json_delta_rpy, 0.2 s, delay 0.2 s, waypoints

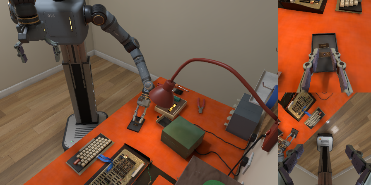R 606 22 1327, 0 0 -100, 0 -100 0, 106. L 437 427 787, 62 -40 -68, -53 -85 1, 31. Camera 1295 290 1704, -77 12 -62, 13 99 4

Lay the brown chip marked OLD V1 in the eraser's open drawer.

{"right": {"position": {"x": 0.3, "y": 0.3, "z": 0.6}, "rotation": {"roll": 0.0, "pitch": -0.1, "yaw": 0.0}}, "left": {"position": {"x": 4.5, "y": 18.2, "z": 30.2}, "rotation": {"roll": 1.2, "pitch": -4.7, "yaw": 5.7}, "grip": 0.25}}
